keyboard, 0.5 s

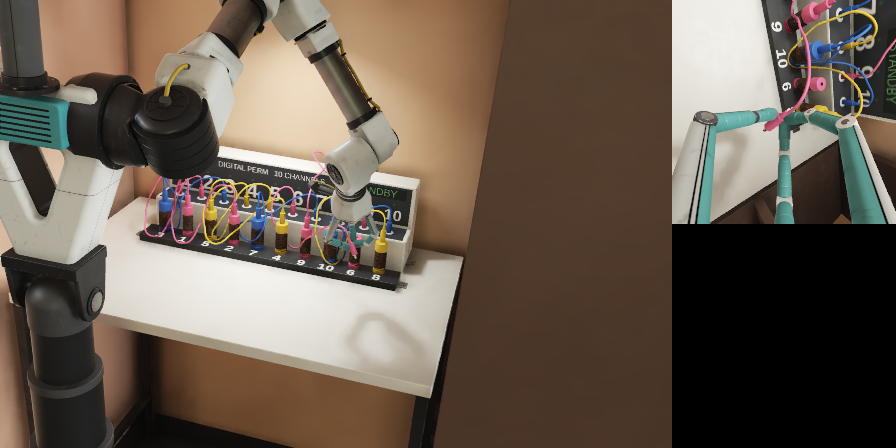R 92 713 1423, 10 83 55, 79 -41 46, 4, tips 0 -16 197, 3 3 196, -4 3 198. Base. Camera 864, 3 43 90, 100 -8 0

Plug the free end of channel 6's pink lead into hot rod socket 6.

> d5 r21 w87 i35 e18 j13 z33
